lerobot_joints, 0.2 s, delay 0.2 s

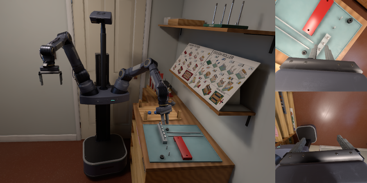R joints -11 1 -29 93 -19 80 -16, 364 -399 349, 0 0 -100, 0 -100 0, 110. L joints 17 54 12 59 -41 50 26, 680 351 134, 31 10 -95, 31 -95 0, 25. Torso joints 576. Base. Camera 1605 -179 772, -88 29 -37, 29 95 7
{"right_j1.pos": -10.9, "right_j2.pos": 0.8, "right_j3.pos": -28.7, "right_j4.pos": 92.9, "right_j5.pos": -18.9, "right_j6.pos": 80.5, "right_j7.pos": -15.6, "right_grip.pos": 100, "left_j1.pos": 16.5, "left_j2.pos": 53.9, "left_j3.pos": 11.8, "left_j4.pos": 59.2, "left_j5.pos": -40.8, "left_j6.pos": 49.8, "left_j7.pos": 25.8, "left_grip.pos": 23, "t1.pos": 575.7, "forward.pos": 0.0, "left.pos": 0.0, "turn_left.pos": 0.0}

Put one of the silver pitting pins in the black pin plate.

{"right_j1.pos": -10.9, "right_j2.pos": 0.7, "right_j3.pos": -28.7, "right_j4.pos": 93.0, "right_j5.pos": -18.9, "right_j6.pos": 80.5, "right_j7.pos": -15.6, "right_grip.pos": 100, "left_j1.pos": 13.3, "left_j2.pos": 66.9, "left_j3.pos": 10.8, "left_j4.pos": 41.3, "left_j5.pos": -40.3, "left_j6.pos": 52.7, "left_j7.pos": 25.1, "left_grip.pos": 23, "t1.pos": 575.7, "forward.pos": 0.0, "left.pos": 0.0, "turn_left.pos": 0.0}
